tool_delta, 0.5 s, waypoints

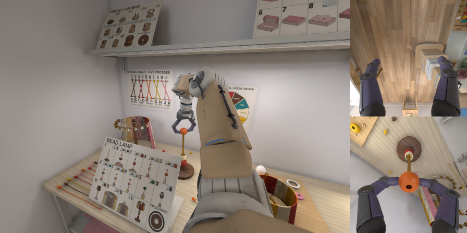R 47 335 690, -5 99 13, -94 0 -35, 35, tips 0 -25 129, 0 26 130. L -517 297 -282, 0 100 0, 36 0 93, 126, tips 0 75 146, 0 -74 147. Base. Head -69 19. Camera 593, 0 33 95, 100 0 0

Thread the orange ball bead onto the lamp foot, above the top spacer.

R501500505500500499486t500507497i500486495 L500500500500500500500 B500500500 E500501
